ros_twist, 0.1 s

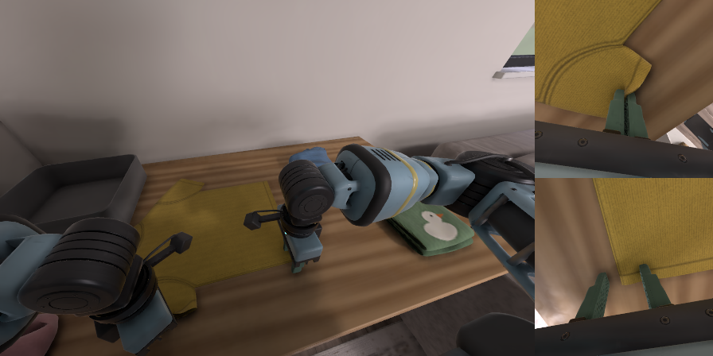R 427 -134 774, 1 0 -100, 100 -2 1, 42. L 379 127 774, 0 0 -100, -86 -50 0, 3. Base. Head -16 38. Camera 242 -23 1166, 76 -21 -62, -27 -96 0

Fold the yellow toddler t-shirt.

right_twist: {linear: {x: 0.001, y: 0.000, z: -0.011}, angular: {x: 0.00, y: 0.00, z: 0.00}}
right_gripper: {position: 0.042}
left_twist: {linear: {x: 0.000, y: 0.000, z: 0.000}, angular: {x: 0.00, y: 0.00, z: 0.00}}
left_gripper: {position: 0.001}
cmd_vel: {linear: {x: 0.000, y: 0.000}, angular: {z: 0.00}}
head: {pan: 0.00, tilt: 0.00}
